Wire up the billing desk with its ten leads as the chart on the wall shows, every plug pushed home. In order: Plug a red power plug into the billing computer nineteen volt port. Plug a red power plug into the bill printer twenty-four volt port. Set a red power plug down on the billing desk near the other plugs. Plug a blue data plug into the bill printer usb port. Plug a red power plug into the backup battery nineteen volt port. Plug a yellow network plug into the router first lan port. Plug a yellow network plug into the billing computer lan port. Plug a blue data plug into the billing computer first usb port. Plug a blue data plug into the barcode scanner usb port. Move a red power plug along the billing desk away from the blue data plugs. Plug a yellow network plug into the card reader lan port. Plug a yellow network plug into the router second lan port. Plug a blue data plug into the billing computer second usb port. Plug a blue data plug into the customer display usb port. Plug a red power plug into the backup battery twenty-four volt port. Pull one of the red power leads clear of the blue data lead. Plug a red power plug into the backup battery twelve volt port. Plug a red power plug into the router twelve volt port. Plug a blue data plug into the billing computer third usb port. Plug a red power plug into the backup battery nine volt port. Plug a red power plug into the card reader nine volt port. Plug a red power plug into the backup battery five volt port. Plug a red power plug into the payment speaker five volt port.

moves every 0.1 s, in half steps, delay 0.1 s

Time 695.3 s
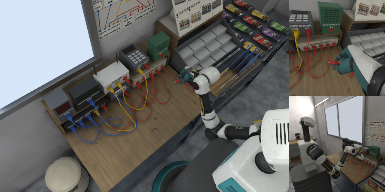C560 R562739424456590496503506600001t515534624i516556625m506545563r490542556l478542551e604752352

R484478544496540498500
R484480544496540496500
R482482544496540496500
R478482544495540494500
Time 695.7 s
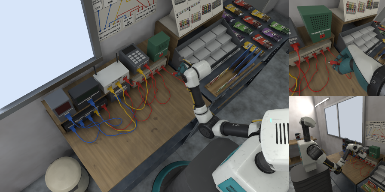C560 R559736434457590505530509595001t515534624i516556625m506545563r490542556l478542551e595745357

R476486545497540494500
R472492545499538492500
R470498543501538492500
R466502540503534492500
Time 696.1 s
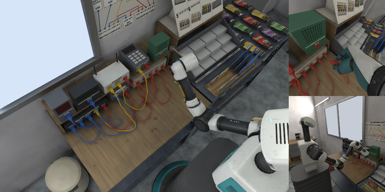C560 R554734445464592514556509583001t515534624i516556625m506545563r490542556l478542551e587735362

R465504536505530491500
R469504531507526493500
R473502529508520495500
R478500520508514497500
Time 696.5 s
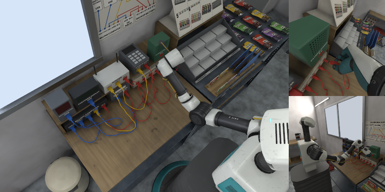C560 R548735452472594522571504571001t515534624i516556625m506545563r490542556l478542551e583729365

R485498514506508497500t505527488r500501499
R490498505504506500500
R494496503
hold
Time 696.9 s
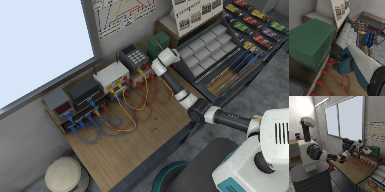C560 R545736456476593528576500565001t516535624i516556625m506545563r490543556l478542551e580724366

R498498498502500500500
hold
hold
hold
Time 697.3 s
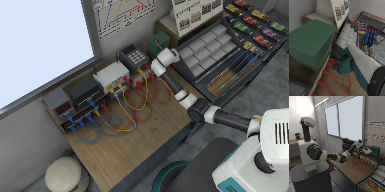C560 R544736456476593529576500565001t516535624i516556626m506545563r490543555l478542551e580724366

hold
hold
R502494496
hold
R502496496
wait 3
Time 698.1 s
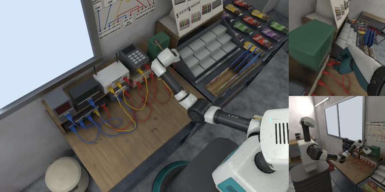C560 R545736456476593529576500565001t516535624i516556626m506545563r490543555l478542551e580725366

R502496498507502507500
R504498498515504513500
R504500498522504516500
R502500498522504518500
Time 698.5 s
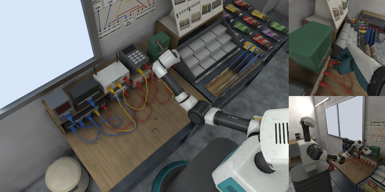C560 R545736457470588537577500563001t516535624i516556626m506545563r490543555l478542551e582729363

R502500500520504518500
R502500500520506516500
R502498500515504513500
R500498500509502507500
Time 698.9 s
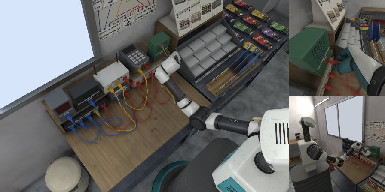C560 R545737457462579549579501561001t516535624i516556626m506545563r490543555l478542551e584735359

hold
hold
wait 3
R498496498502500502500
R496496500504500504500
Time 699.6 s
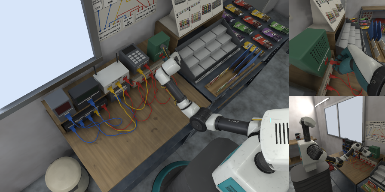C560 R545737458461577550580501561001t516535624i516556626m506545563r490543555l478542551e585735359

R496496502
R494496505
R493496507
R492496505
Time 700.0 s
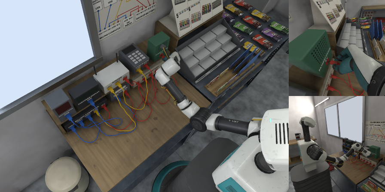C560 R544737459460576551579501561001t516535624i516556626m506545563r490543555l478542551e585735359

R496496502
Rt504526489
hold
hold
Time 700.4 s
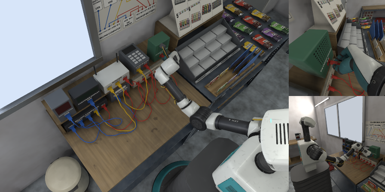C560 R543737460460576551580501561001t515535624i516556626m506545563r490543555l478542551e584734360

hold
R494496501502502502500t506532485i507468483
R490496505t506534484i507466481
R488496505t507534483
